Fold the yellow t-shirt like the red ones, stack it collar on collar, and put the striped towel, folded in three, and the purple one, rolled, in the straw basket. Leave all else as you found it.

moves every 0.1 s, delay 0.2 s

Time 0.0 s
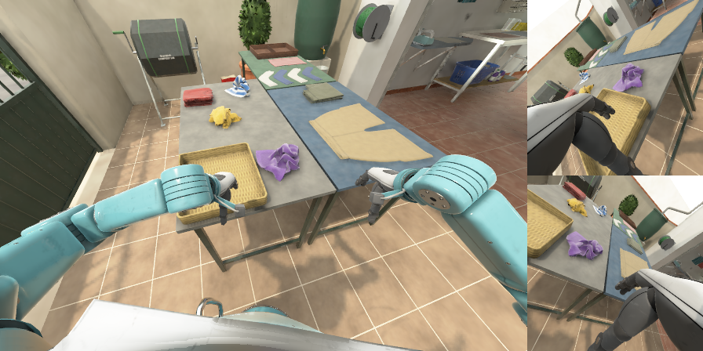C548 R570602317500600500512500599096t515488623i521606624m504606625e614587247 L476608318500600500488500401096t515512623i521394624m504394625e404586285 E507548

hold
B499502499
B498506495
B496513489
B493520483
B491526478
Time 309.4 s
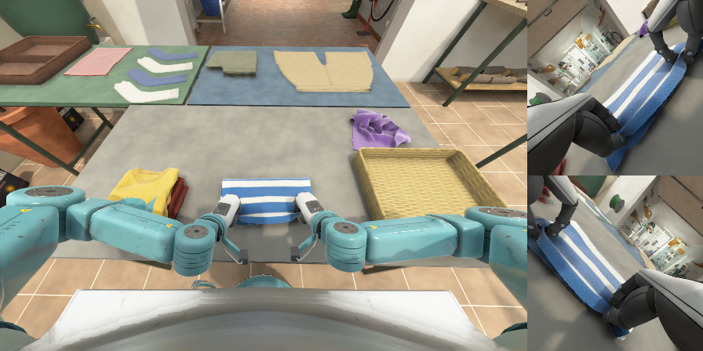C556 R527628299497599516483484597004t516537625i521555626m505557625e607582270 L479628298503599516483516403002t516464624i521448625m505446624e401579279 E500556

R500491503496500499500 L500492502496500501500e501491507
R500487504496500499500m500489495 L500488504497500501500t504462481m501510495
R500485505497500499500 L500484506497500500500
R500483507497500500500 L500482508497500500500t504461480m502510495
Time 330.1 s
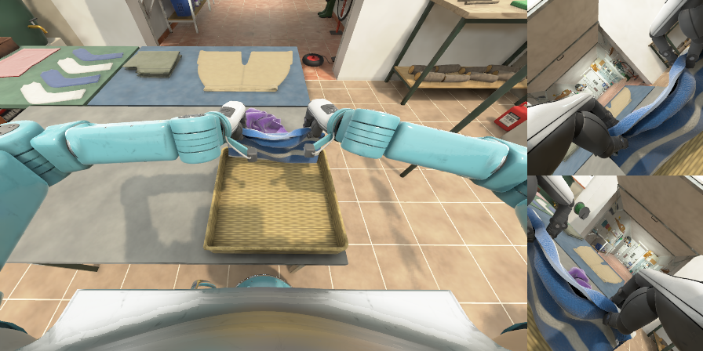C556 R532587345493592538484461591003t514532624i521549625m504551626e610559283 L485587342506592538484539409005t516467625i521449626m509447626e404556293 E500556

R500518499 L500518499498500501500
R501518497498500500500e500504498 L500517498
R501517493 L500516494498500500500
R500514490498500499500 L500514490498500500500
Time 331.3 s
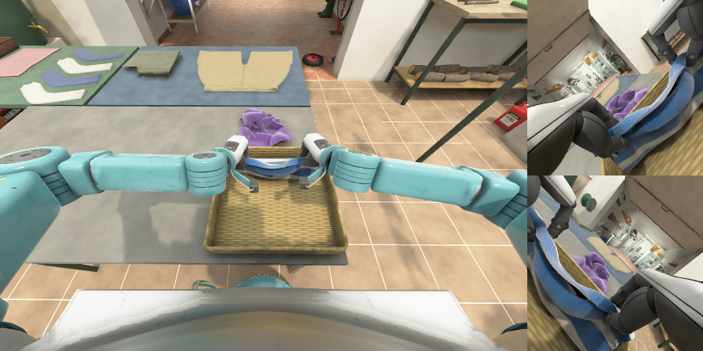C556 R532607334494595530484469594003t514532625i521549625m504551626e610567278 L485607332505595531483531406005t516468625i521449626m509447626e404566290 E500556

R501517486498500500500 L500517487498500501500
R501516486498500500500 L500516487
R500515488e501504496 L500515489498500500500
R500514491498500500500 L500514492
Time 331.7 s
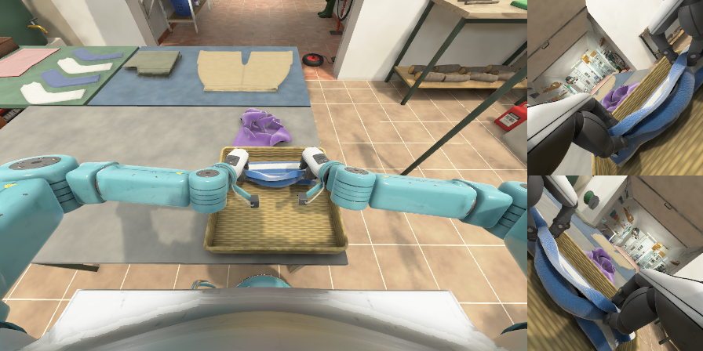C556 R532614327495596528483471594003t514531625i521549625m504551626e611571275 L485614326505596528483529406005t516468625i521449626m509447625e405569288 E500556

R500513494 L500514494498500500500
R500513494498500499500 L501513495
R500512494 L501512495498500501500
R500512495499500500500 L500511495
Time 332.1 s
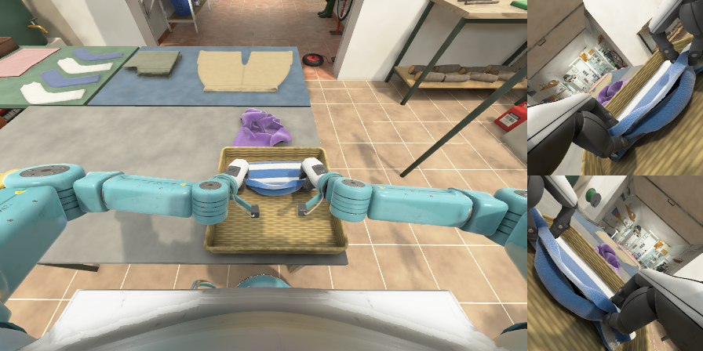C556 R532620323495596526483474595003t514531625i521549625m504551626e611573273 L485620322505596526484526405005t516468625i521449626m509448625e405573286 E500556

R500510496498500500500 L500509496
R500506498 L500507498
R501504499
hold
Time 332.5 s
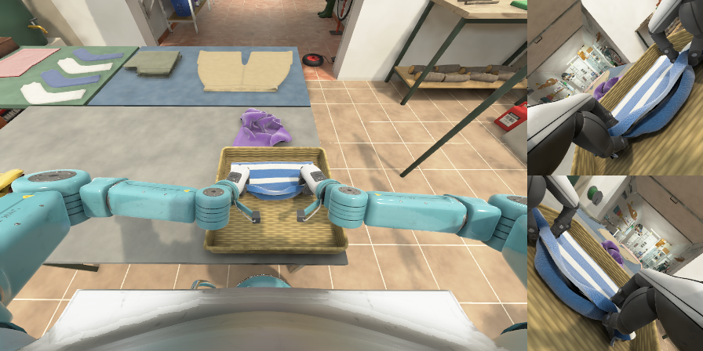C556 R532624321495597524483475595003t514531625i521549625m504551626e610575272 L485624320504597524484525405005t516468625i521449626m509448625e406575285 E500556

L500500500499500500500
L500500500
hold
Rt505537483i497478488m501489493 Lt504463483i497523488m496511494
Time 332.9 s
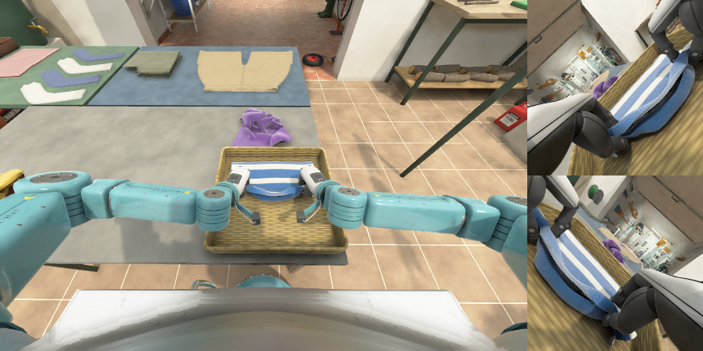C556 R532625321496597524483476596003t514531625i521549625m504551626e610575272 L485625320504597524484524404005t516468625i521449626m509448625e406576285 E500556

Rt503517494i499498498m500504498 L500500499t501483493i499504497m496498498
R500500499499500500500t501493500i500521502m500522500 L500500498498500500500t500508499i500480500m497480500
R500500497497500500500t501482500i500526501m500526500 L500499497497500500500t500518500i500474500m498477500
R500499497496500499500t502478500i499525499m500524499 L501499497497500501500t500520500i500476499m499479500
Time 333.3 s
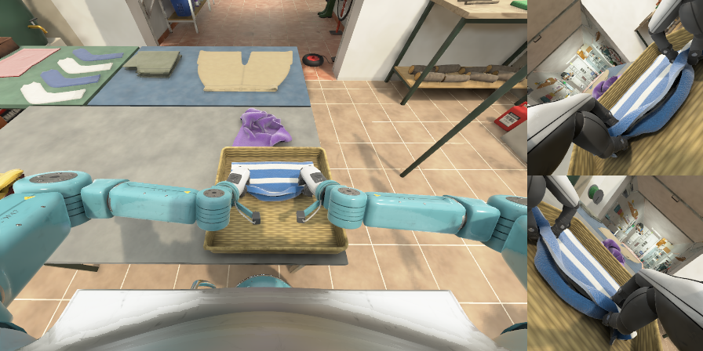C556 R532625321496597523483476596005t514532624i521552626m504555625e610575272 L485625320504597523484524404008t515468624i521447626m505445625e406576285 E500556

R500498496496500499500t501484500i500518498m500513499 L501499497496500501500i500483499m499486500
R499498496495499499500t500495500i500508499m500504500 L500498496495500501500t500505500i500494499m500494500
R500499496495500499500i500502500 L500498496495500501500i500499500m500498500e500494504
R500499496495500499500 L500499496495500501500t500498500
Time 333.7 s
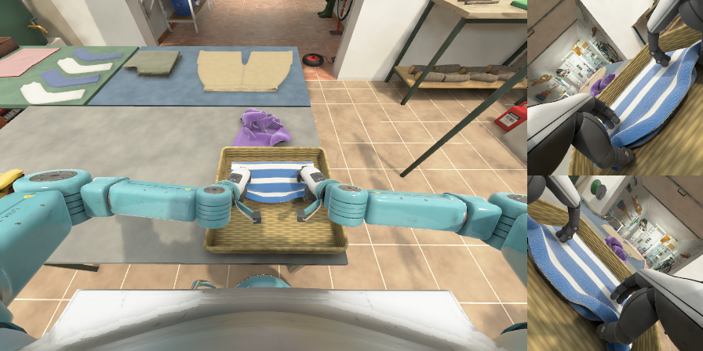C556 R532625319497598518483482597051t515513624i521579625m504580625e610575272 L485625318503598518483518403052t515487624i521420625m504421625e406575285 E500556

R500499495495500499500i500499500m500499500 L500499496495500501500m500501500
R500498496496500499500 L500499496495500501500
R500498496496500500500 L500499496496500501500
R500499497496500500500 L501499496496500500500
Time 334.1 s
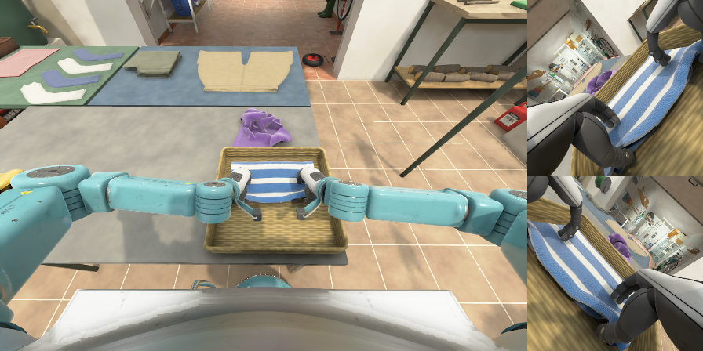C556 R532625317498599511483489598051t515514625i521579625m504580625e610574274 L485625316501599511483511402051t515486624i521421625m504420625e406573287 E500556

R500499497496500499500 L501499497496500500500
R500499498497500499500 L500499498497500501500
R500500498498500500500 L499499498498500501500
R500500499498500500500
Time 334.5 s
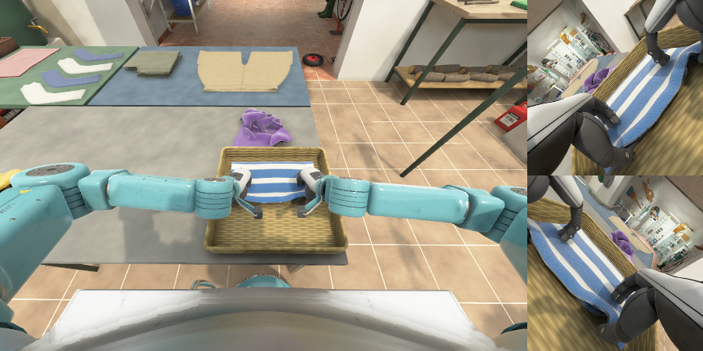C556 R532624315499600505482495598050t515514625i521579625m504579625e610573274 L485624314501600505483505402050t515486624i521421625m504421625e407573287 E500556

hold
hold
hold
R500500496499500500500 L501500497498500500500
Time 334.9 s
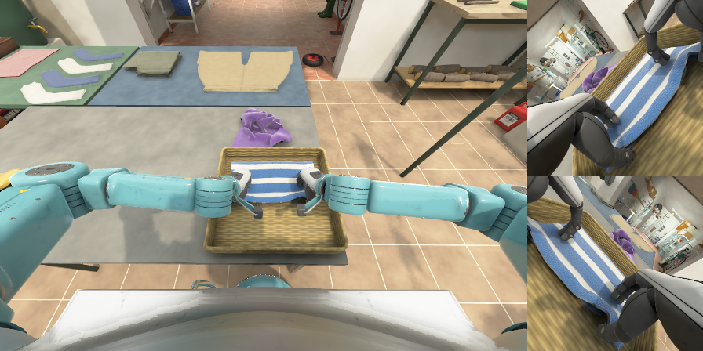C556 R532624315499600503482497598050t515514625i521579625m504579625e610572275 L485624314500600504483504402050t515486624i521421625m504421625e407573287 E500556

R500500493498500499500 L501500493497500500500
R501500489496500499500e500497502 L501500488496500501500
R500500485495500499500 L501500485495500501500
R500500484495500499500 L501500484494500501500
R500500483495500499500 L500500484495500501500
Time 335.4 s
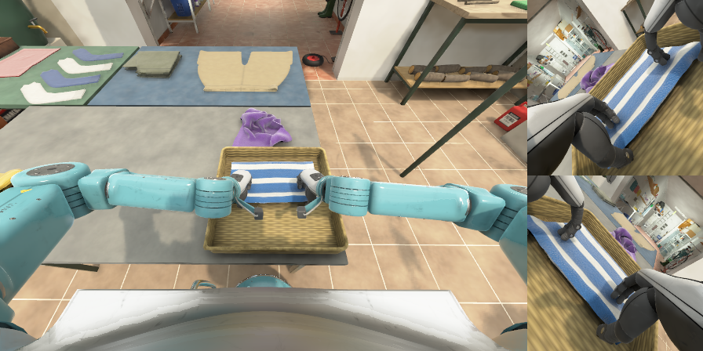C556 R532624312500600500482500598050t515514625i521579625m504579625e610572275 L485624311500600500483500401050t515486624i521421625m504421625e407573288 E500556

R500500484495500499500 L500500484496500501500e502500501
R500499485496500499500 L501499485496500500500
R500493491497500500500 L501493490497500500500
R500486498498500500500 L500486497
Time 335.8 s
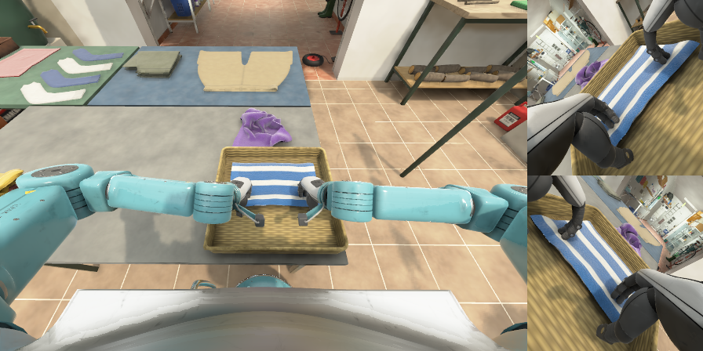C556 R532624305501600493482507598050t515514625i521579625m504579625e610572275 L485624304498600493483493402050t515486624i521421625m504421625e408574288 E500556

R500479505 L500479504
R500477509 L500477508
R500479509 L500480508
R500485506 L500485506
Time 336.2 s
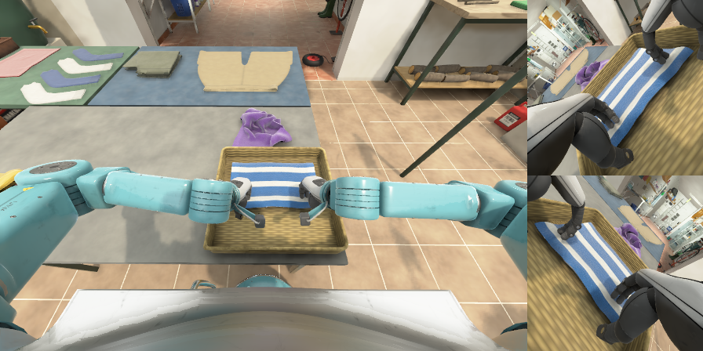C556 R532619303502599490482510598050t515514625i521579625m504579625e610570276 L486619302499600490483490402050t515486624i521421625m504421625e409572289 E500556

R500492503 L500492503
hold
L500500500
hold
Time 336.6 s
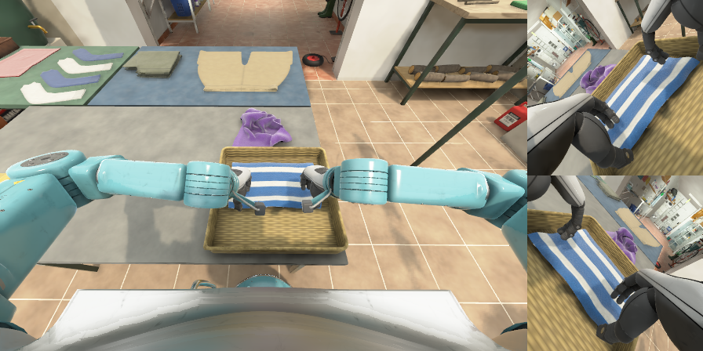C556 R533612306502599490482510598050t515514625i521579625m504579625e609567279 L486612304498600490483490402050t515486624i521421625m504421625e409569291 E500556

hold
R500498504t500505500i500495500m500495500e500495503 L498498504500501500500t500495500i500505500m500505500
R500496510501499500500 L497496509500503500500
R500492520503499501500t500501500i500499500m500499500 L495493517501504500500i500505500m500505500e490488501
R500489528504498501500t500509498i500495499m500497499 L493490524503506499500t500496500i500504500m500503500e486485499
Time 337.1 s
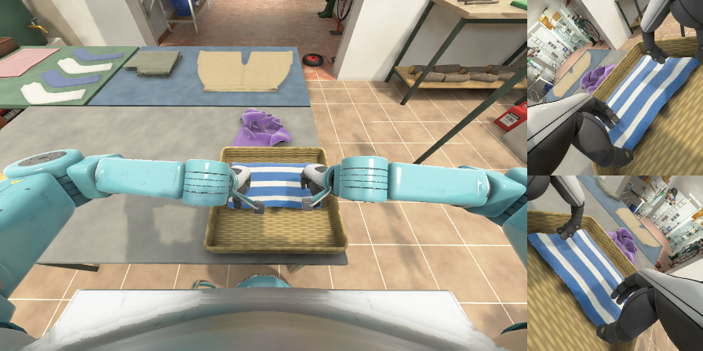C556 R532611307502600490482510598046t515516625i521577625m504577625e609567279 L485611305498600490482490402046t515484624i521423625m504423625e409568291 E500556

R500486536505497501500t500502500i500499500m500499500 L491488529503508499500t501493499i500505499m500503499e483484497
R499485540506496501500t500506499i500495499m500497499 L489486534504509499500t500499500i500502500m500501500e483484496
R499484542506496502500t500498501i500501501m500500501 L489486536504509499500t500496500i500504500m500502500e484484496
R500485543506497502500 L489486536504509498500t500501501i500499501m500500501
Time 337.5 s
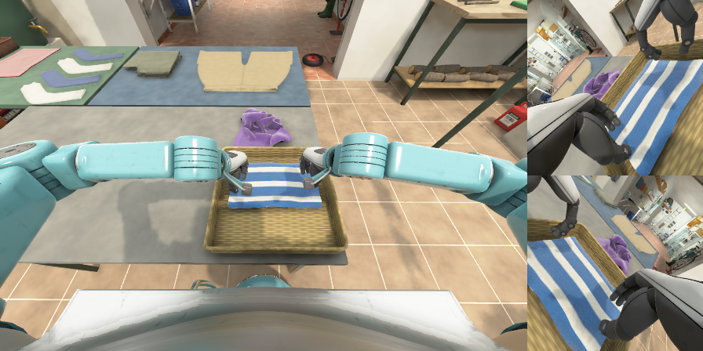C556 R532606320501600496479504598037t515521624i521574625m504574625e609563281 L482607316498600494472494404035t515478624i521429625m504427625e403563290 E500556

R500487543506497501500 L488490536503510498500t500501500i500499500
R499491543505497501500 L487494537503510499500
R499496545505497501500 L487499537502511499500
R498500546504497502500 L487503537502511499500
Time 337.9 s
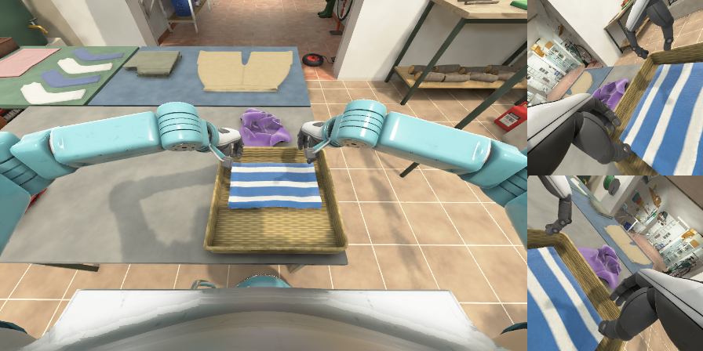C556 R532601338499600504474496596040t515520625i521574626m504575626e608560284 L477602332500600499459499409035t515478624i521429625m504428626e397557289 E500556

R498502545504496502500e487497511 L487505538502512499500
R498503545504497501500 L487506538502512499500
R498503545504497501500 L488507538501512499500
R498503545504497501500 L487506537501512500500
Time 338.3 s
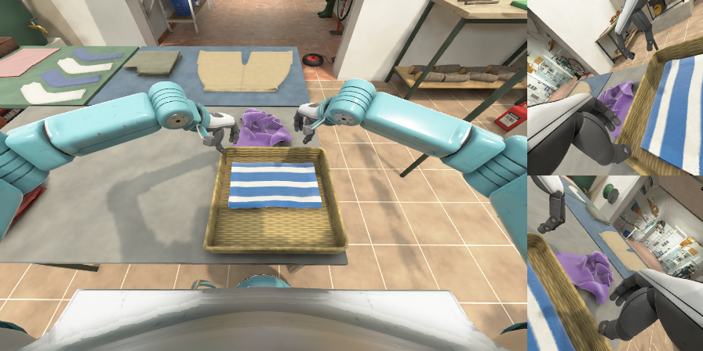C556 R531600358496599509469490595040t515520625i521574626m504575626e602559288 L472603348501600501444501417036t515479624i521428625m504428626e396555288 E500556

R498503540504497501500 L488505534501511500500
R498503534504498501500 L490505529502510500500
R499502525503498501500 L493504520501507500500
R499501515 L496503512501504500500e507498504
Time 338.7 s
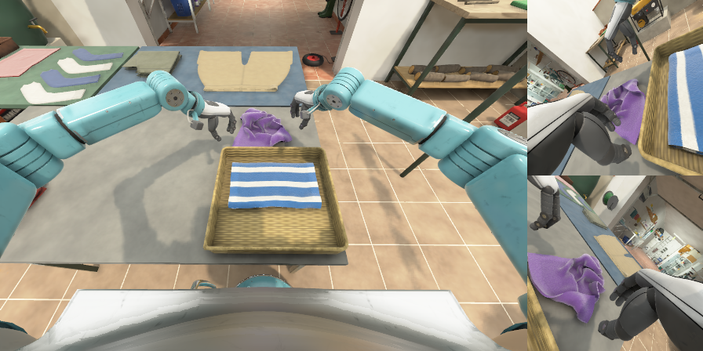C556 R530602376495599514465485593040t515520625i521574626m504575626e594559294 L467606363502600501431503427036t515479624i521428625m504428626e400555291 E500556

R500500507 L498501506501502500500
R500500502
hold
hold
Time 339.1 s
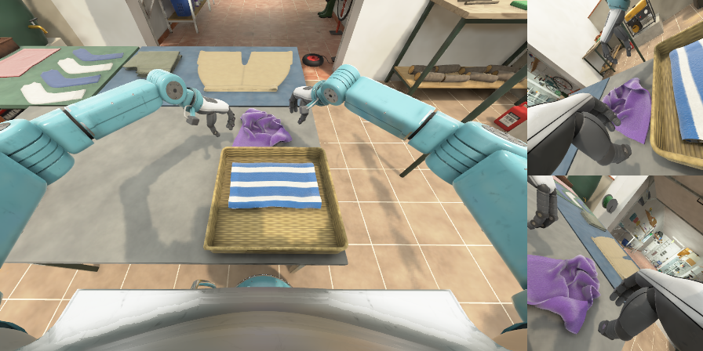C556 R530602382494599516464483592040t515520625i521574626m504575626e589558296 L465607368503600503427504431036t515479624i521428625m504428626e404555293 E500556

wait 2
R501500499
R504500498 L503501499 B501501502
R508500497500501500500 L508500499500501500500 B502502505
R513500495500502500500 L513500499500502500500 B503502509
R518500492500503500500 L517500498500503500500 B505502513
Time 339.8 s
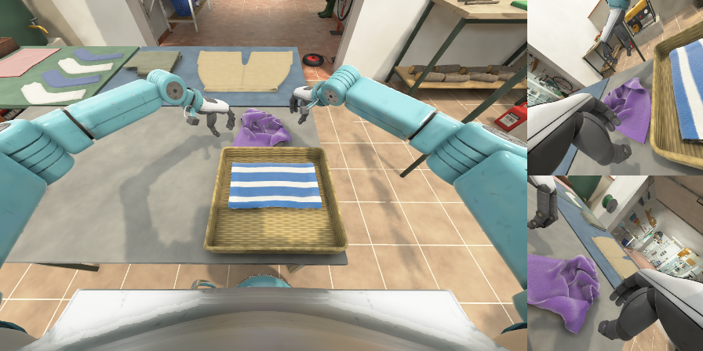C556 R530602381494599516464483592040t515520625i521574626m504575626e589559296 L465607368502600503427504431036t515479624i521428625m504428626e404555293 E500556

R523500490500503500500e522498490 L521500497500504500500 B506503515
R525501488500504500500e524498488 L524501497500504500500 B507504517
R527500486500504500500e524499485 L526500496500504500500 B508504520
R529500485500504500500e524499483 L528499495500504500500 B508504521
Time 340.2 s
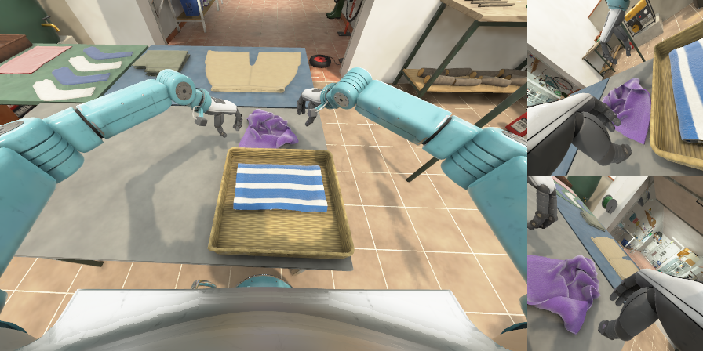C556 R538602378494598516468483593040t515520625i521574626m504575626e596558293 L473607367503600503425504435036t515479624i521428625m504428626e407555295 E500556

R530500484500505500500 L529500494500504500500 B508505521
R529500484500505500500 L528501494500504500500 B508505521
R527500485500504500500 L526500495500504500500 B508504520
R525500485499504500500 L524500494500504500500 B507504518
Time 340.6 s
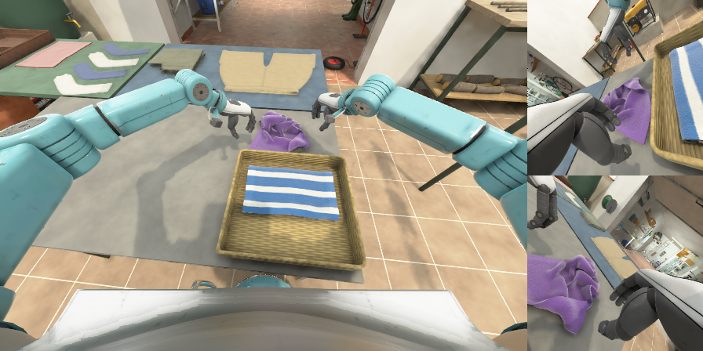C556 R550602372495598517474482595040t515520625i521574626m504574626e607558286 L484607365503600503421504439036t515479624i521428625m504428626e414556298 E500556

R523500486499503500500 L522499494500504500500 B506503516
R518500488500502500500 L517499495500503500500 B505503513
R513500492500502500500 L513500497500502500500 B504502510
R509500495 L509500498 B502501507
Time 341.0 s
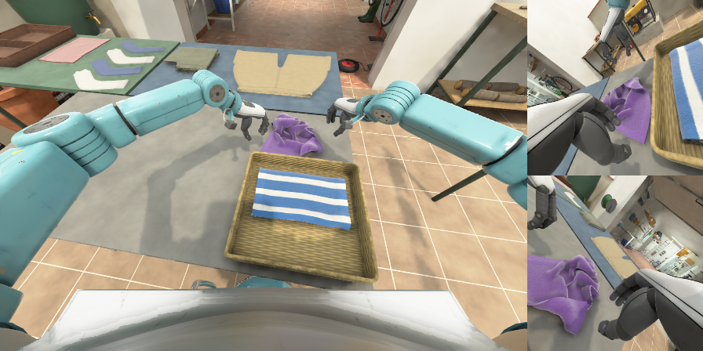C556 R561602366496598517479483596040t515520625i521574626m504575626e615557278 L495607362503600502417503444036t515479624i521428625m504428626e420556300 E500556

L504500499500501500500
R501500498
hold
L500500500
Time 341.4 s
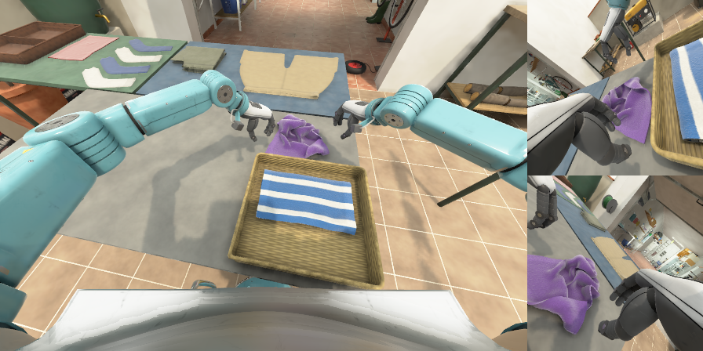C556 R565602363497598517481483597040t515520625i521574626m504575626e618557275 L499607361503600502416503446036t515479624i521428625m504428626e423556300 E500556

hold
hold
R498502502498498499500t500503500i500497500m500497500 L501502501500501500500t500501500i500499500m500499499
R495505504496495498500t500502499i500498499m500498499 L502505502
R491508506493492497500t501511498i500492499m500496499 L504509503500502500500m500499500
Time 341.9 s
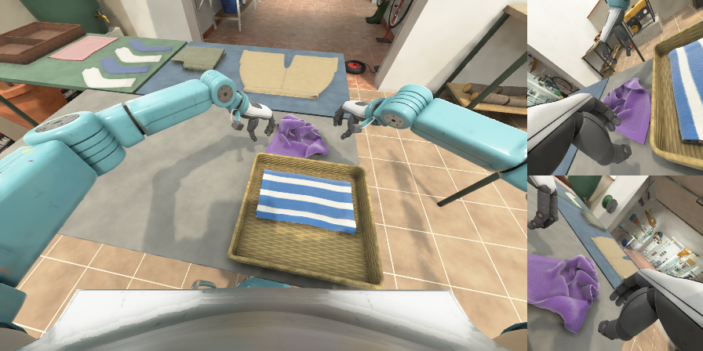C556 R565602363497598517481483597040t515520625i521574626m504575626e618557275 L499607361503600502416503446036t515479624i521428625m504428626e423556301 E500556

R488509508491490496500t500502500i500497500 L505511504500503499500
R486511510490488496500t500506499i500496499m500497499 L505513505500504499500
R486511510490488496500t501518495i500488497m500492498 L505513505500504500500
R487511509490488496500t499500500i500499500m500500501 L505513505501504500500
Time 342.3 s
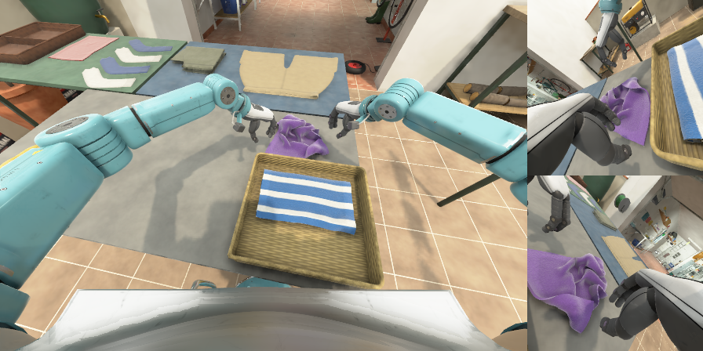C556 R562605365499600507470493595028t516526624i521569625m504571625e613556280 L500610362503600502414504448038t515480624i521427625m504427625e426558301 E500556

R486511509490488496500t501508498i500494499m500498500 L506513505501504499500
R486512510490488495500t499489503i500506502m500502501 L505513505500504499500
R487513509490488495500t500493502 L505513505500504499500
R490515507491489495500i500505501 L504516503501504499500
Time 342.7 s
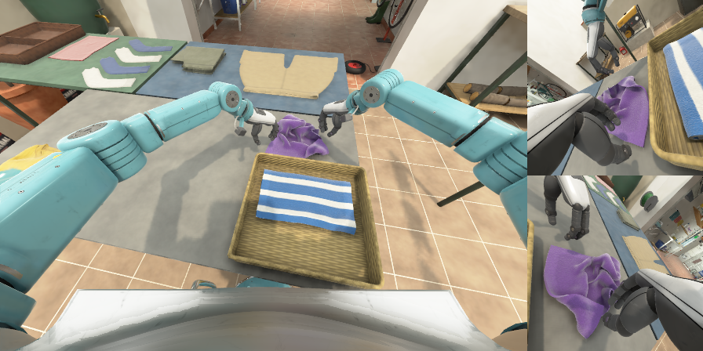C556 R556610368505600493454509588018t515532622i521564624m504568625e602556289 L502616364504600502411505454038t515480624i521427625m504427626e431561301 E500556

R494518505492490495500 L504518502501505499500
R497520502493491495500i500501500 L503518501501505499500
R499520501495493495500 L502518500500504499500
R500517500497496497500 L501514500500503500500
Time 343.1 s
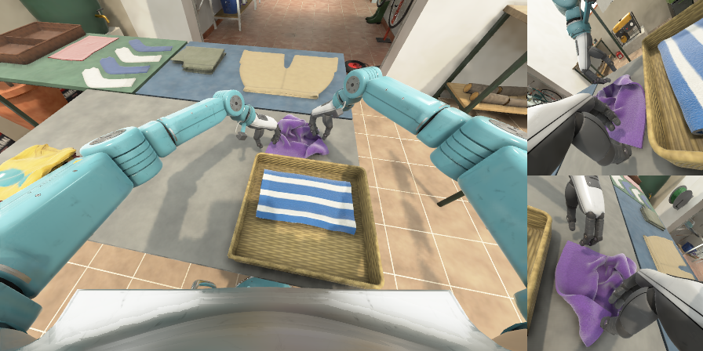C556 R552616371514597481441524577027t515526624i521568625m504568625e588556297 L504622366506600502409506460038t515480624i521427625m504427626e438564300 E500556

R500513500 L500511500
R500508500 L500507500
R500505500 L500505500
R500503500
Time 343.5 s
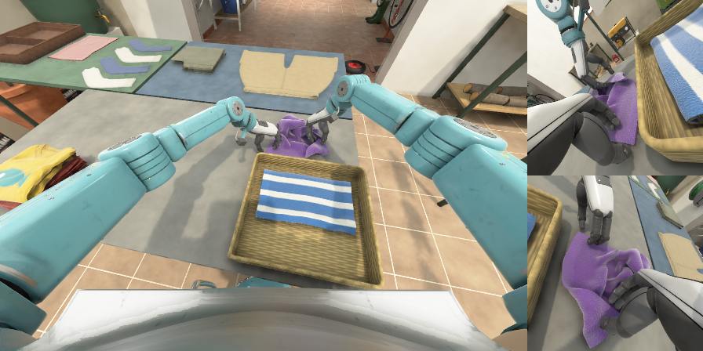C556 R552624371520595476437531572027t515525624i521568625m504568625e579558299 L505629366506600502407507464038t515480624i521427625m504427626e443567299 E500556

hold
hold
hold
Rt500506500i500495500m500496500 Lt500495500i500504500m500506500
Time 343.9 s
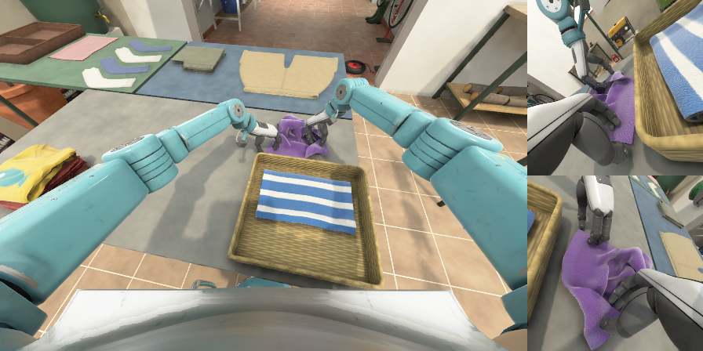C556 R552625371520595477437531572027t515525624i521568625m504568625e579559299 L505630366506600502407507464038t515480624i521427625m504427626e444567299 E500556

L501500501
R501500501i500495500m500496500 L502501501i500505500
Rt500505500i500495500m500496500 Lt500496500i500505500m500506500
Rt500504500i500495500m500496500 L502501500i500504500m500506500
R500500500t500504500i500495500m500496500 Lt500497500i500505500
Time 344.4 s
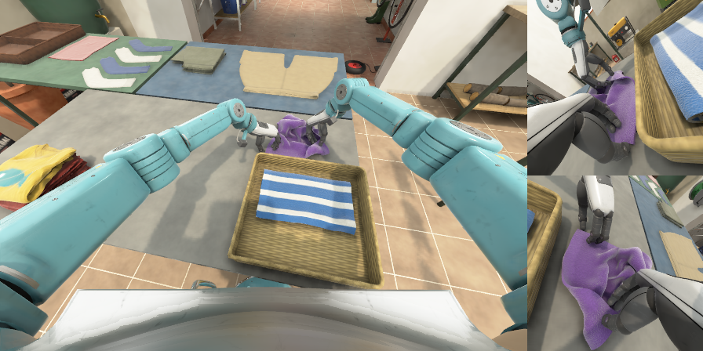C556 R552625371520595477438531572017t515531624i521563625m504564625e579559299 L505630366506600502407507464028t515475624i521431625m504432625e445567299 E500556

Rt500505500i500495500m500496500 L501501501t500497500i500505500m500506500
R501501500t500505500i500495500m500496500 L501501501t500496500i500505500m500506500
Rt500505500i500494500m500496500 L501501501t500496500i500505500m500506500
Rt500505500i500494500m500495500 L501502501t500496500i500505500m500506500
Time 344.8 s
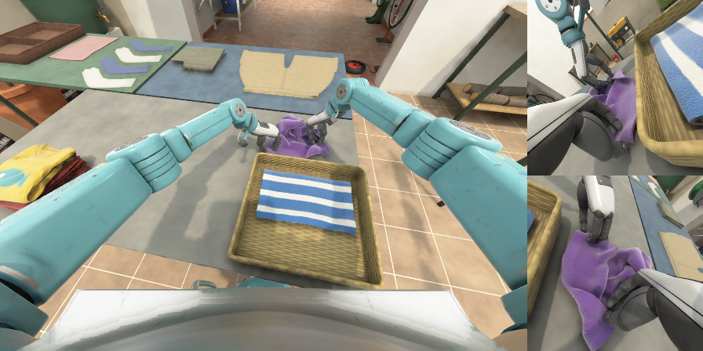C556 R552625371520595477437530572007t515536625i521557626m504559625e579559300 L506630366506600502407507464019t515472624i521437625m504439626e446567299 E500556

Rt500505499i500494499m500495500 L502502500t500496500i500505500m500506500
Rt500506499i500493498m500495500 Lt500496500i500505500m500506500
Rt500506499m500495500 L501502500t500496500i500505500m500506500
Rt500505500m500495500 Lt500496500i500505500m500506500
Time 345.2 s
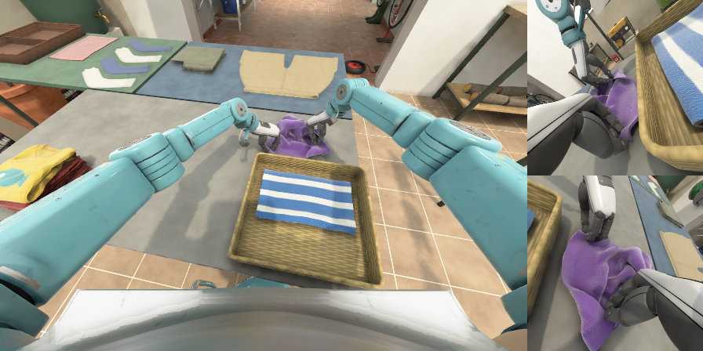C556 R552625371520595477438530572000t515541625i521551626m504554625e579559299 L507630367507600502407507464008t516467624i521443625m504445626e447566299 E500556

Rt500505500m500495500 Lt500495500i500506500m500506500
Ri499498499m500499499 Lt500494500i500506499
Rt502516493i498489496m501495497 Lt500495500i500507499m500501499
Rt504532485i497478490m501489494 Lt501482494i499512495m501508496
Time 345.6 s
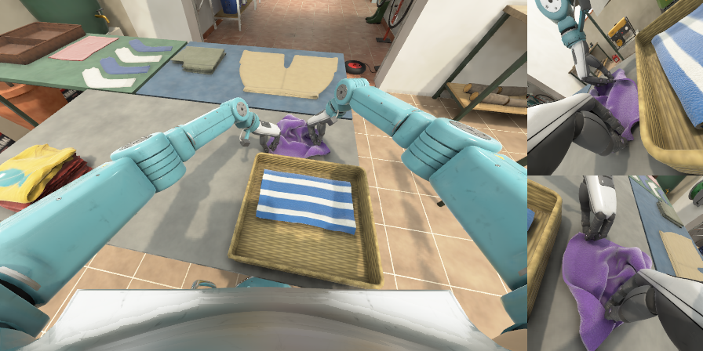C556 R552625371520595477438531572000t515542626i522551626m504549626e579559299 L507629367507600503407507464003t515466625i521447626m504450627e448566299 E500556

Rt506541478i496471485m501485493 Lt503468486i497521490m501512493
Rt506539479 Lt505458478i496528485m501516491
Ri496473485m500488493 Li496527486m501516491
hold
